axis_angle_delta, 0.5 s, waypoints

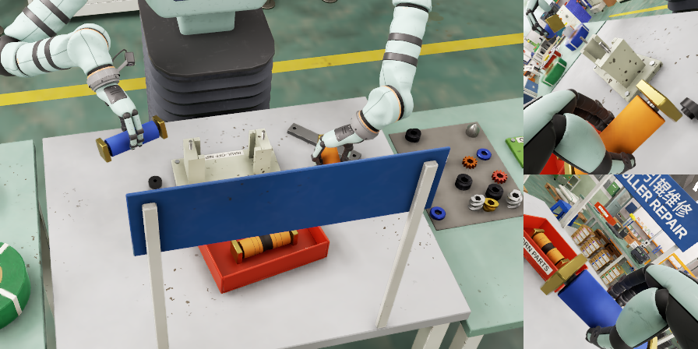R 477 -235 180, 30 10 -95, 90 31 31, 31, tips 13 17 104, 18 60 105, 3 60 106. L 524 182 80, 0 -1 -100, 9 100 -1, 31, tips 13 -16 104, 18 -60 105, 4 -60 106. Base. Camera 1574 -274 1263, -65 19 -74, 22 97 5

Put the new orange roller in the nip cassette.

right position: -0.1 0.0 0.1; gripper: 1.6; thumb: 0.2 2.5 -0.7; index: -0.1 -1.5 -0.5; middle: 0.0 -0.7 -0.2
left position: -1.7 -4.1 7.0; rotation: -0.46 -0.09 0.89 31.6; gripper: 1.6; thumb: 0.3 -2.5 -0.7; index: -0.1 1.6 -0.4; middle: 0.0 0.9 -0.3
base: 0.0 0.0 0.0
